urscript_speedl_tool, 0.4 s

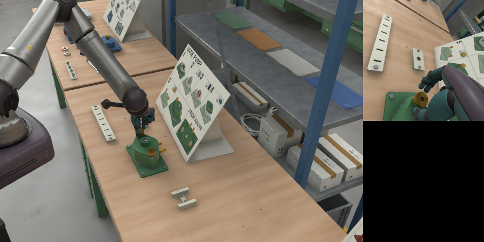R -146 844 1104, 2 100 -1, 6 1 100, 38, tips 15 21 124, 23 73 126, 7 73 125, -10 40 66, -21 39 59. Base. Camera 927, 0 59 81, 100 -1 0

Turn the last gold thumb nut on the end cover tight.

speedl(in_tool([0.003, -0.001, -0.001, -0.01, -0.01, -2.01]), a=5)
rq_move(155)
set_thumb([0.000, 0.000, 0.000])
set_index([0.000, 0.000, 0.000])
set_middle([0.000, 0.000, 0.000])
set_ring([0.000, 0.000, 0.000])
set_little([0.000, 0.000, 0.000])
set_base([0.000, 0.000, 0.000])
